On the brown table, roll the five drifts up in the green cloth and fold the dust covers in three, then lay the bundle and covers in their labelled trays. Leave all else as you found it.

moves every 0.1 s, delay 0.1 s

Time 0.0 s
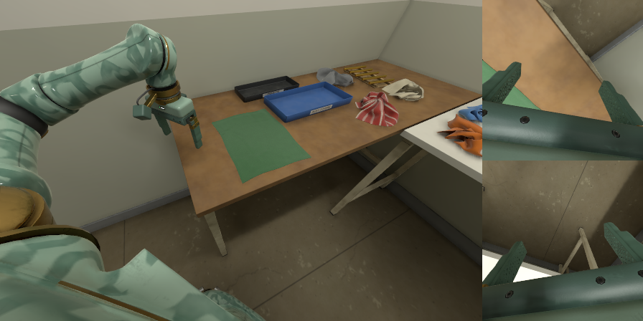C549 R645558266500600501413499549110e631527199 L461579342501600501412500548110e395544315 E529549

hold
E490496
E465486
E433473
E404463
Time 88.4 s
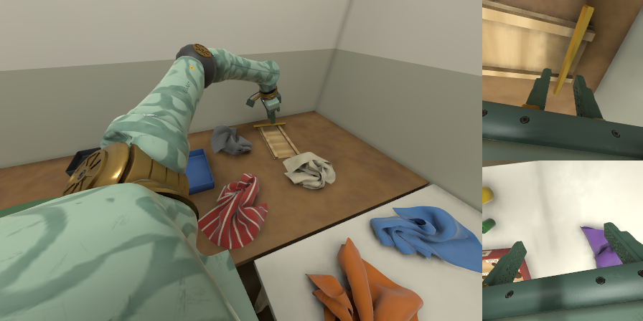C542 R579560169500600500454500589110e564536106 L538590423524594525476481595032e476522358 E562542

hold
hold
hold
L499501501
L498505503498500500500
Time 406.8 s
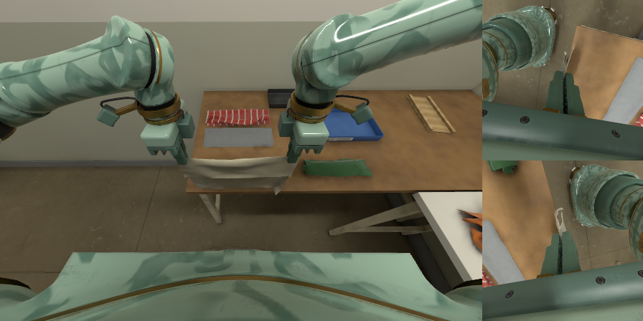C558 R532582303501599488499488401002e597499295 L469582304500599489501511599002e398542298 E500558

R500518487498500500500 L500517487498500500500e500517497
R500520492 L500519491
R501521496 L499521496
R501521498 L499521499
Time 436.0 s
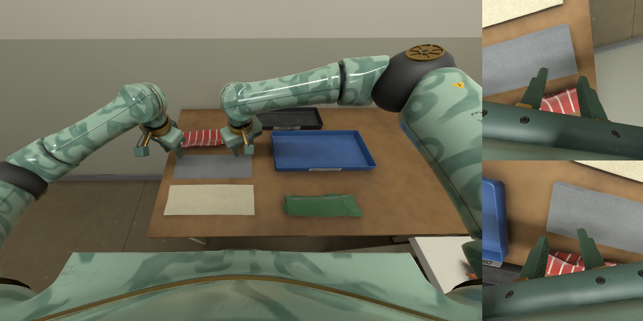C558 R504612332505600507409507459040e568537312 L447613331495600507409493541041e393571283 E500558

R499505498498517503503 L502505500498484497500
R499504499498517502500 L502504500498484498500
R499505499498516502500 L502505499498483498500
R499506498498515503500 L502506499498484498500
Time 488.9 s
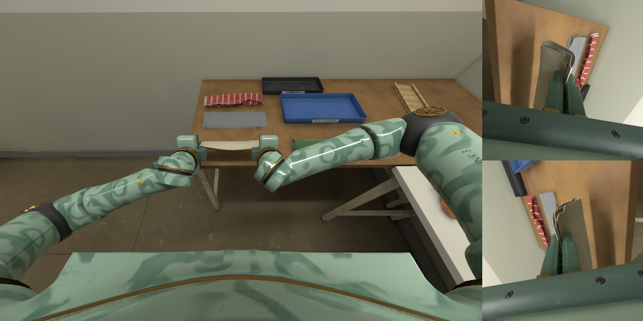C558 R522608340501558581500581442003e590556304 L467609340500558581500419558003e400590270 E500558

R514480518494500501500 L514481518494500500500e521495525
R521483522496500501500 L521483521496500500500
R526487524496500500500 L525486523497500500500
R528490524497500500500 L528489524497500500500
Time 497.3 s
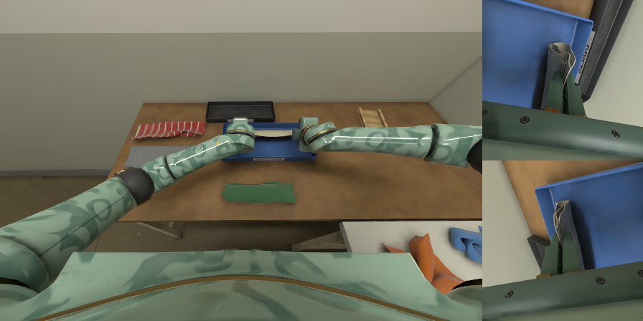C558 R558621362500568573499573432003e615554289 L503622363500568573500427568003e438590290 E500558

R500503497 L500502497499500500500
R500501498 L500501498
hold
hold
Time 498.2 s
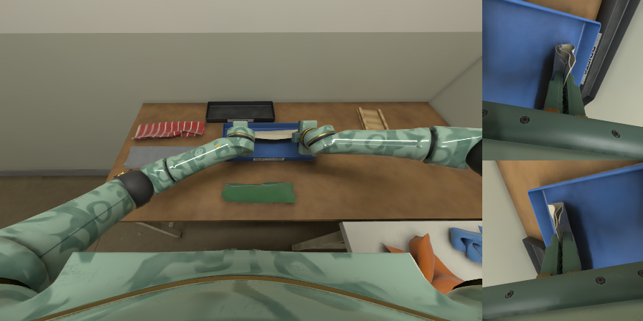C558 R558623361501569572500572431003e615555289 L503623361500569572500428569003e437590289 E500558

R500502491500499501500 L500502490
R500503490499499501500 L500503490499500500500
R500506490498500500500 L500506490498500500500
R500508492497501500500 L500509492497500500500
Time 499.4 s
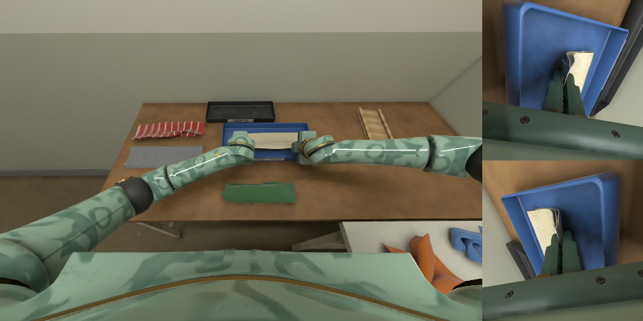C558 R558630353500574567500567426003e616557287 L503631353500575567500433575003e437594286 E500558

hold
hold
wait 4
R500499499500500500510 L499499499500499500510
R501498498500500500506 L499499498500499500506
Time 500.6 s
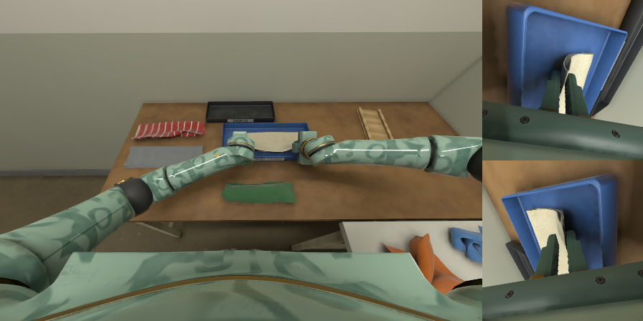C558 R559630352500574567500567426013e617557286 L502630352500575567500433575009e436594285 E500558

R509493492 L490493492
R510492491 L490492491
R508489490500501500509 L491489491500500500509
R505481488 L495481488e495501498
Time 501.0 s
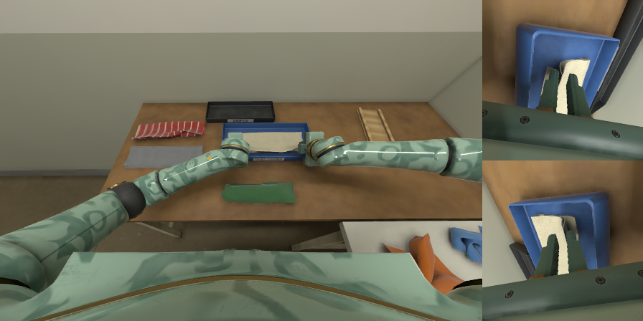C558 R563627349500574567500567426013e621555283 L498627349500574567500433574013e432595283 E500558

R502474486500500500516e510485492 L499475485500500500507e500502498
R500473485 L500472485e505503497
R498473487500500500509 L502473487500500501509
R496477494 L503477493
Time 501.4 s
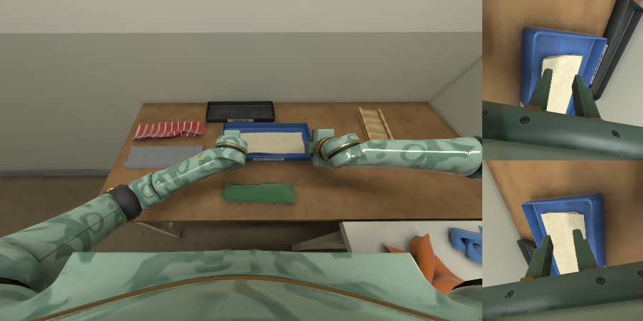C558 R564617343500574567500567426029e625549279 L497617343500574567500433574029e431596281 E500558

R496482500499500500508 L505482499500500500508
R495485502 L505484502
R494485502500500500507 L505484502500500500507
R495485501 L505485501
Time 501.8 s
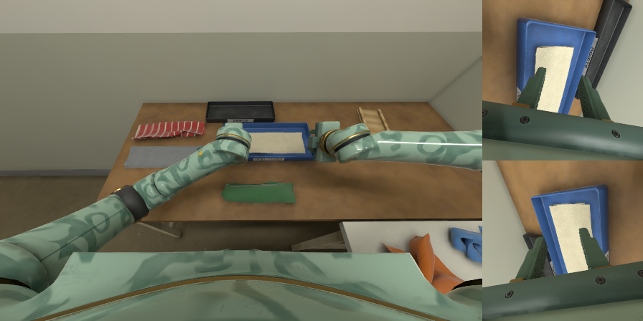C558 R563608342500575567500567425046e626546279 L499608342500574567500433574046e436597281 E500558

R496487501 L505487501
R497491501 L503491501
R498495500 L501495501
R499497500 L500497500
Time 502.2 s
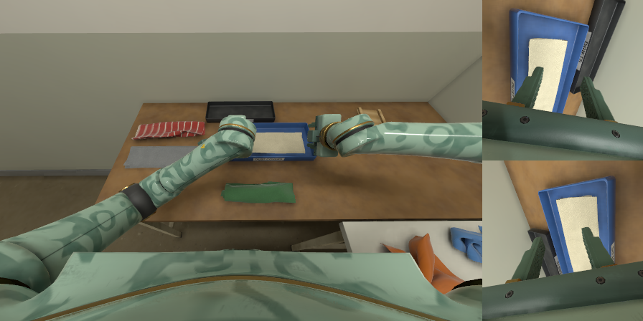C558 R561603342500574567500567426053e626544280 L501603342500574567500433574053e440596283 E500558

R499499500500500500503 L500499499500500500503
hold
hold
hold
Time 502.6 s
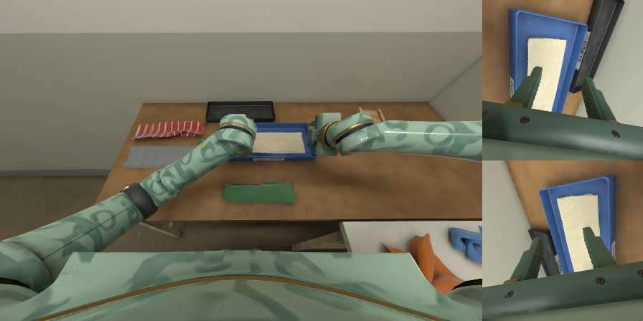C558 R560602342500575567500567425056e625544280 L501603342500574567500433574056e440596283 E500558

hold
B499501500
B496506500
R500499499 B492512500
B488518500
B484523500
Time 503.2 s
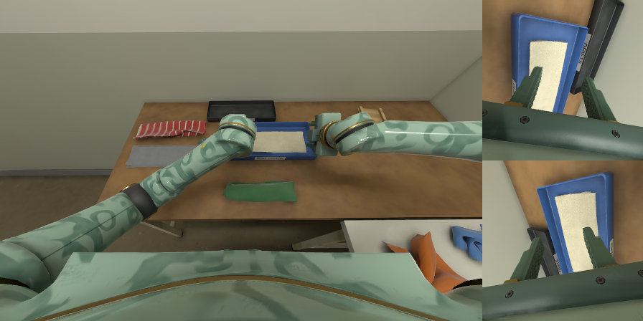C558 R560602342500575567500567425056e625544280 L500603342500574567500433574056e440596282 E500558

B481528500
B478533500
B475537500
L499499499 B473540500
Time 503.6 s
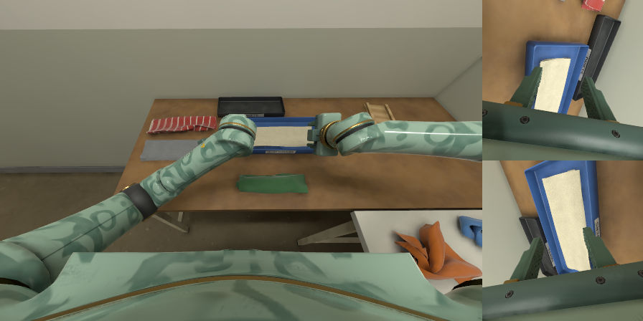C558 R560602342500575567500567425056e625544280 L500603342500574567500433574056e440596282 E500558

B471543500
B470544500
B469545500
B469545500
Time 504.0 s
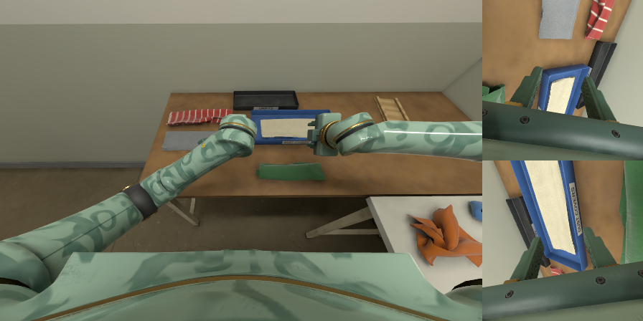C558 R561602342500575567500567425056e625544280 L501603342500574567500433574056e440596282 E500558

B470544500
B471543500
B473540500
B475537500
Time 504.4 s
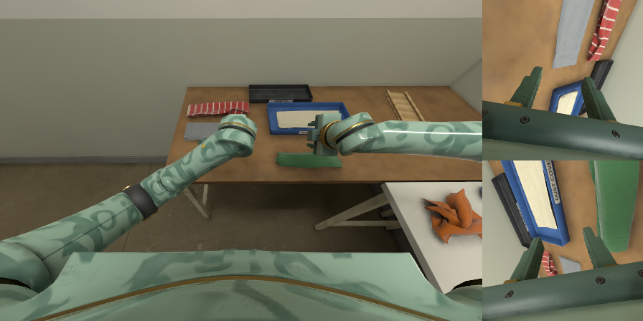C558 R561602342500575567500567425056e625544280 L501603342500574567500433574056e440596283 E500558

B478533500
B481528500
B484523500
B487518500
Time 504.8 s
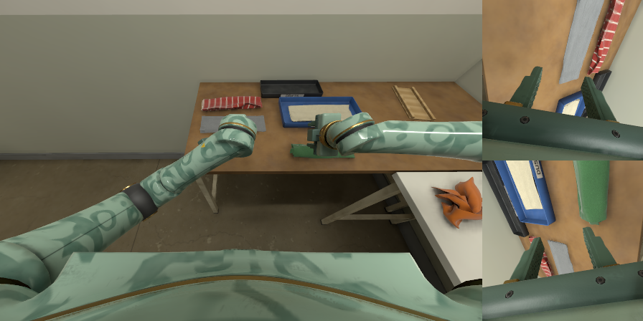C558 R561602342501574567500567426056e626544280 L501603342500574567500433574056e441596283 E500558

B491513500
B496506500
hold
hold
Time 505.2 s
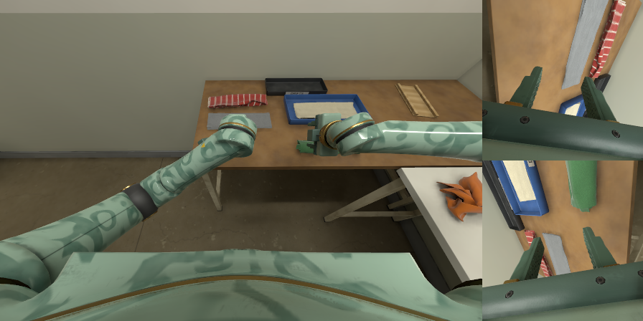C558 R561602343501574567500567426056e626544281 L501602343500574567500433574056e441596283 E500558

hold
hold
hold
hold
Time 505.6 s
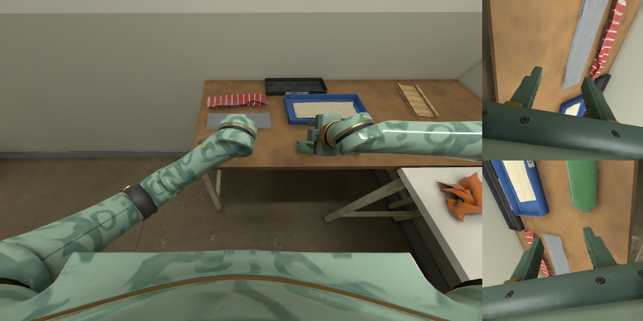C558 R561602342500574567500567426056e626544280 L501603342500574567500433574056e441596283 E500558

R500500500 L500500500
R497500503 L497500503
R493501508 L494501508
R488502516501500500500 L489502516
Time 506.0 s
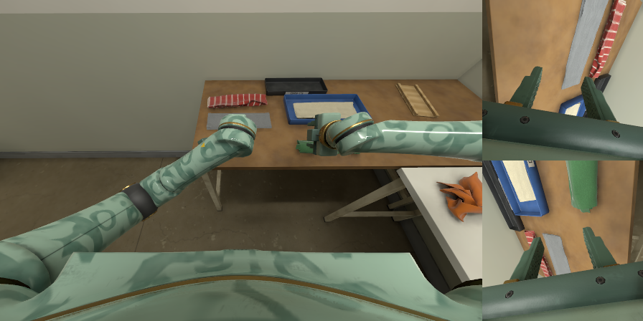C558 R560602343500574567500567426056e625544281 L500603343500574567500433574056e440596283 E500558

R483504523 L485504523501500500500
R477505529501500500500 L480505530
R473506534502500500500 L477506534501500500500
R472506536 L476506536
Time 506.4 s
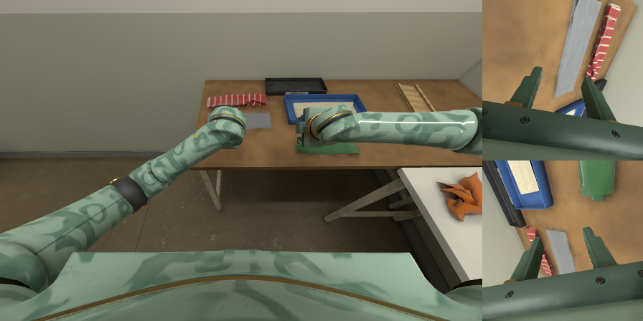C558 R553604353500574567500567426056e617546289 L494605353500574568500432574056e433592287 E500558

R472505536502500500500 L476506536502500499500
R472505536e465503522 L476506536
R472505536502500500500e464503520 L476506536
R473506537e463505518 L476506537502500500500
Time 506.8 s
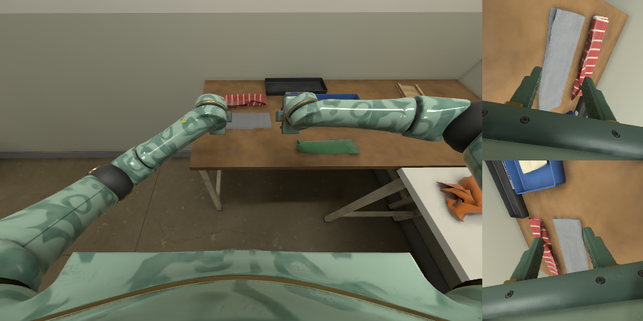C558 R540607369501573569500569427056e602549300 L484608369500572569500431572056e425586291 E500558

R475508536502500500500e463507515 L478508536
R480509534 L483510534
R486511531502500501500 L488511531502501500500
R493513528502499501500 L494514528
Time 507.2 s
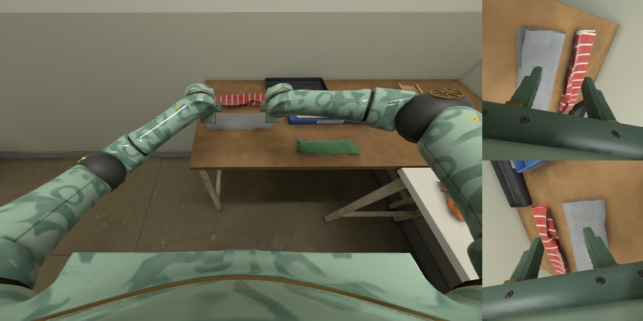C558 R530611385501571570500570429056e586551307 L474611386500571570500430571056e424580295 E500558

R498515526502499500500 L498516525501500500500
R500516522 L500516521
R500516518 L501516518501500500500
R500515512501500500500 L501516512
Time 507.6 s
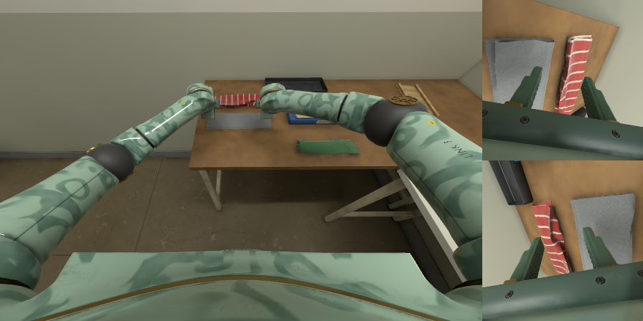C558 R528618397500570571500571430056e574556308 L472618397500570571500429570056e430577299 E500558

R501513507 L501514506
R501511504 L501512503
R501510502 L501510501
R500507501 L500507500
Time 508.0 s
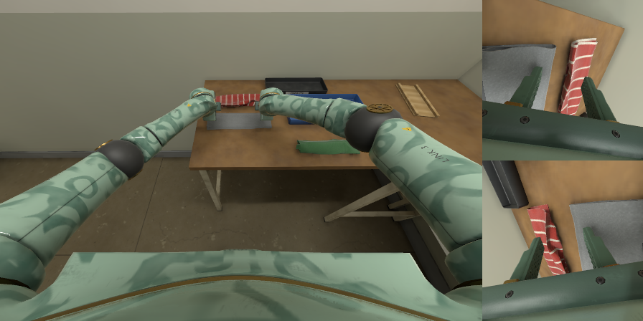C558 R528624401500570572500572430056e568560308 L473625401500570572500428570056e435576300 E500558

R500504500 L500504500
L501501500
hold
hold
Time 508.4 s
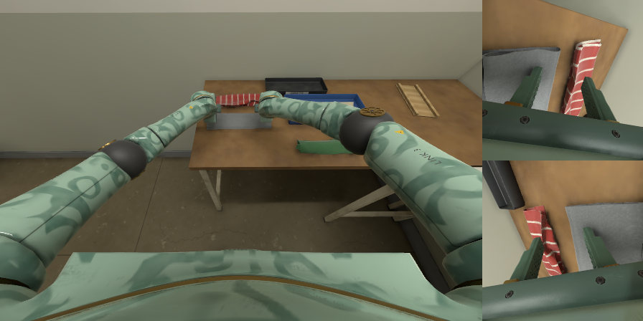C558 R528626402500569572500572431056e566561307 L473627402500570572500428570056e437576300 E500558

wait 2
R501500500 L500500500
R500501501 L500501500
L500501501
R500500501 L500501501
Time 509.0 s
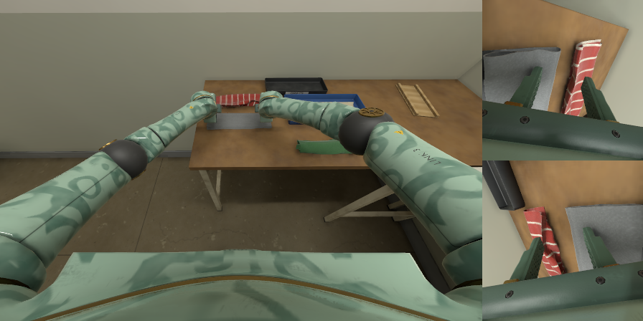C558 R528627402500569572500572431056e565561307 L473627402500570572500428570056e437576300 E500558

R501501501
R500501501
R500500501 L500501500
R500500501
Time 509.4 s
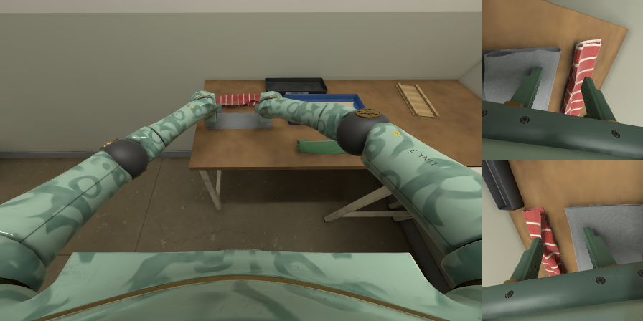C558 R528627403500569572500572431056e564562307 L473627402500570572501428570056e437576300 E500558

hold
hold
R500501500 L500502500
R500502499 L500503499
R500502495 L500503495
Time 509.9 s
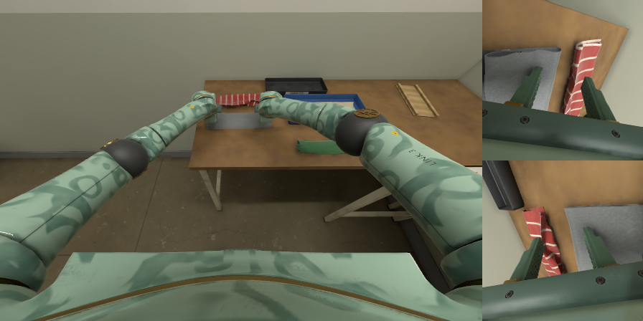C558 R528628403500569572500572431056e564562307 L473627403500570572500428570056e438576301 E500558

R500502491 L500502491
R500502486 L499502486
R500502481 L499502482
R500502478 L499502478
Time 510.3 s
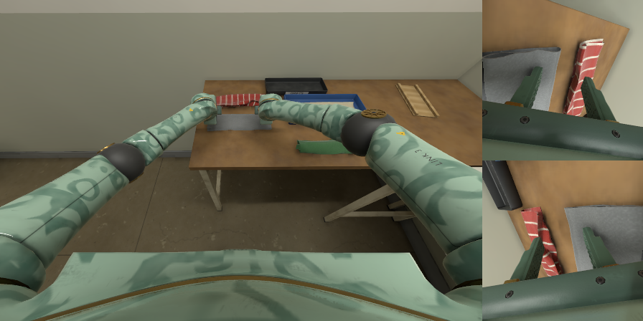C558 R528628399500569572500572431055e568562307 L473627399500570572500428569055e434579299 E500558

R500502475 L500503475
R500502472 L500503473
R500503470 L500502471
R500503469e519501495 L499502469
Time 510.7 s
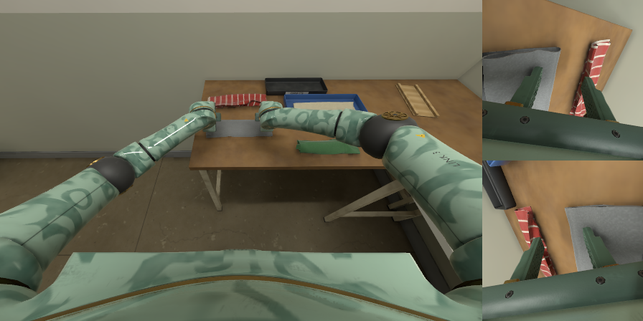C558 R528627389500569572500572431055e578562306 L473627389500569572500428569055e426584293 E500558

R500503467e518501494 L499503468
R500503466e516503493 L500503467
R500503466 L500502466
R500503467 L500502467
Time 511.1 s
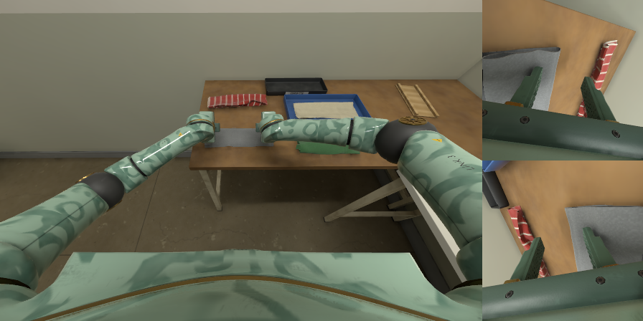C558 R528628375500569572500572431055e586563303 L473628375500569572500428569055e420590285 E500558

R500503467 L500503468
R500503468 L500502469
R500503469 L499502470
R500503471e508505495 L499502472
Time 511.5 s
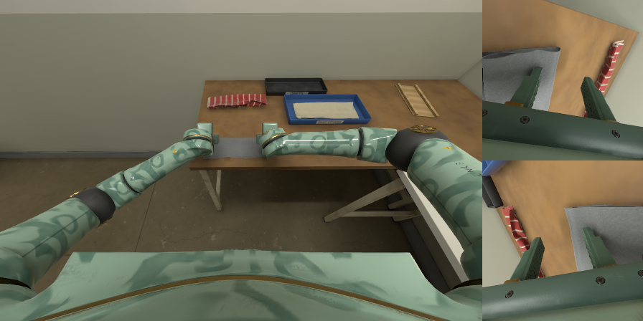C558 R528628362500569572500572431055e592566300 L473628362500569572500428569055e415594277 E500558

R499503473e506504495 L500502474e491505488
R500503476 L500502478
R500503479 L500502481
R500503483 L500502484
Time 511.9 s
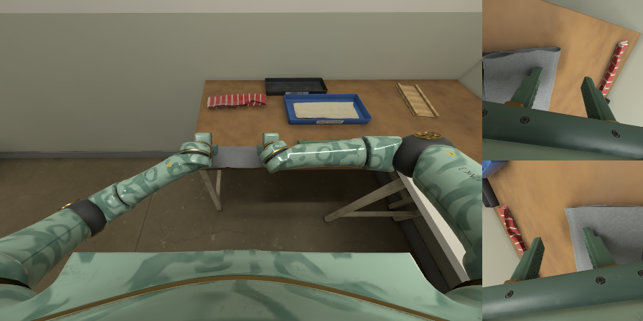C558 R528627350500569572500572431055e595568297 L473628351500569572500428569056e411596272 E500558

R500503487 L500502488
L500502493
R500502497
hold
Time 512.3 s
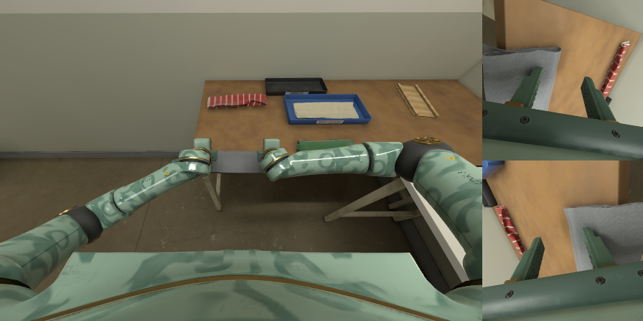C558 R527627345501569572500572431055e596570296 L473628346500569572500428569056e410597269 E500558

hold
hold
L500502499
hold
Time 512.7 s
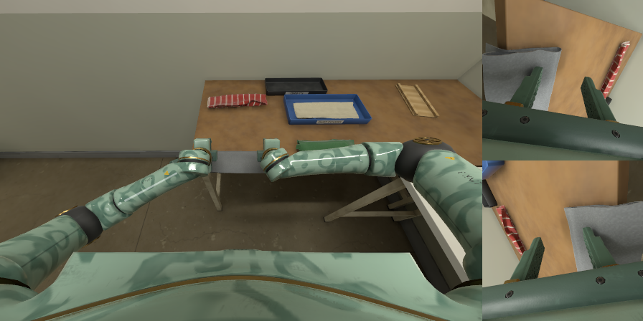C558 R527627345501569572500572431055e596570296 L472628346500569572500428569055e410597269 E500558

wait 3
R500501498 L500501498500500500500
R500499498500500500500 L500498498
R501495497501500501500 L500494497501501500500
R501490495503499501500 L500491495503501500500
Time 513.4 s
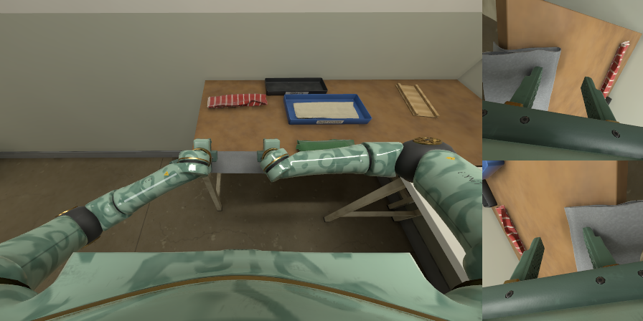C558 R527627345501569572500572431056e596570296 L472627345500569572500428569056e410598268 E500558

R500489487505499500500 L500490487505500500500
R499492478507500500500e502508494 L500492478507500500500
R499495472508500500500 L500495472509500500500
R500496470509500500503 L500497470509500500503
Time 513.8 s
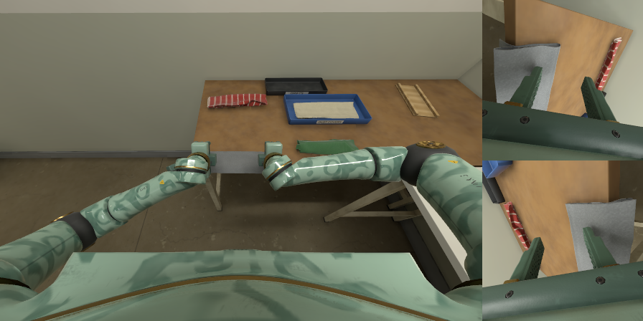C558 R527623339500564577500577436056e598571294 L472624339501564577501423564056e408598264 E500558

R500498469509500500500 L500498469509500500500
R500500470510500500503 L500499470510500500503
R500507476512500500500e495521486 L499507476512499500500e493501482
R499514482514500500503e492519487 L499515483514499500503
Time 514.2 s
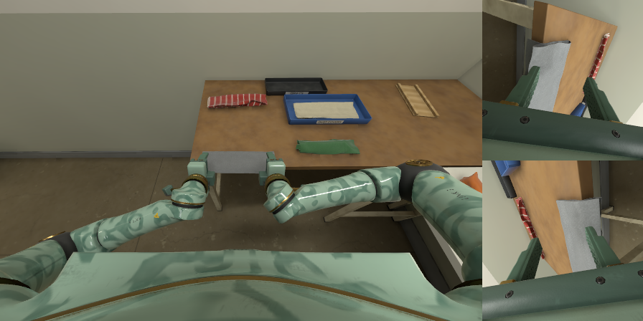C558 R528622326500553585500585447062e598580287 L472623326501552585500415552062e404600253 E500558

R499519487515500500500e490520487 L500519489515500501500
R499520491515500500500e488519488 L500520492515500501500
R500518498514500500500e488514492 L500519498514501500500
R500516504512499500500 L500516505512501500500
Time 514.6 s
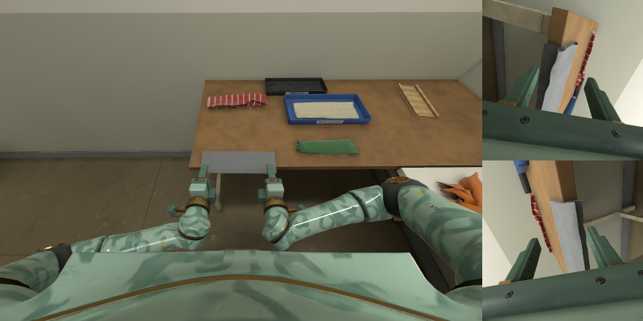C558 R527630320500532595500595468065e594589282 L472630320500532595500405532065e403601248 E500558

R500511510507499500500 L500510510507500500500
R500505513502500500500 L500504512
R500500513 L500501513
R500499512 L500500513
